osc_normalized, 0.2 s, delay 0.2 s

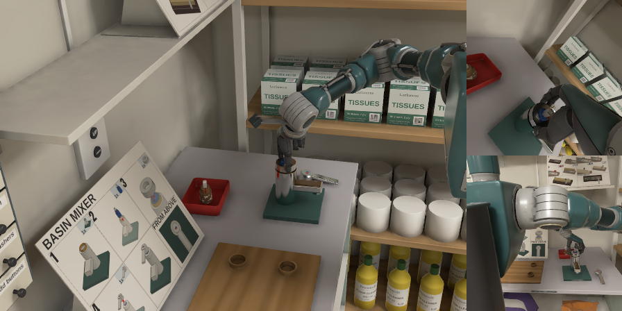R 471 -279 1017, 0 0 -100, 33 -94 0, 45, tips 13 18 124, 24 78 126, 6 78 126, -10 43 56, -22 42 51. Base. Camera 211 979 1753, 27 -83 -48, -96 -28 -5

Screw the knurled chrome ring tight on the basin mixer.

[-0.004, -0.004, 0.000, 0.004, -0.004, -0.001, 0.36, 0.000, 0.000, 0.000, 0.000, 0.000, 0.000, 0.000, 0.000, 0.000, 0.000, 0.000, 0.000, 0.000, 0.000, 0.000, 0.000, 0.000, 0.000]
